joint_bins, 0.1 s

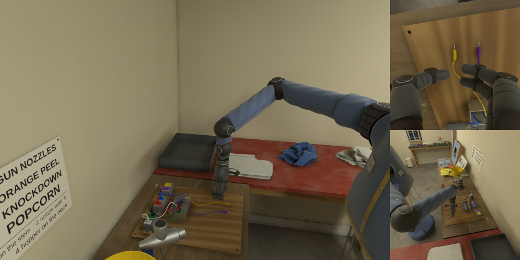R joints 95 55 -113 114 -71 -5 66, 660 -348 52, 1 1 -100, 15 99 1, 21, tips 0 -22 158, 15 21 160, -15 21 160. Torso joints 800. Base. Camera 512 789 842, 23 -91 -36, -97 -25 1

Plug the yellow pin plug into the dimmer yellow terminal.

128 128 128 128 128 128 128 34 128 128 128 128 128 128 128 128 128 128 128 128 128
